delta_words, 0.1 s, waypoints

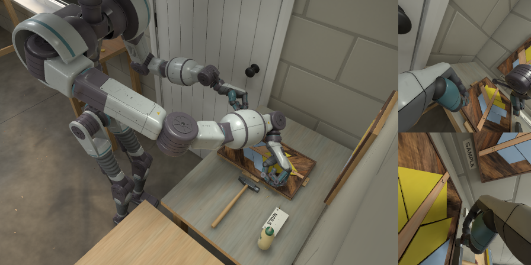R 308 998 665, -46 74 -49, 64 -11 -76, 0, tips 24 49 133, 28 65 136, 9 54 83. L 232 951 1031, 22 46 -86, -95 -11 -31, 0, tips 20 -49 152, 26 -65 155, 9 -54 85. Base. Camera 1897, 2 73 69, 100 -3 0

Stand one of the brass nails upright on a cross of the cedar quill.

R left 5 up 7 near 6 tipaway 8 ccw 2 tipright 9 open 1t500501499i500498499m500501500 L near 1 tipaway 0 open 1t501498499i500502500m500500500 B500500500
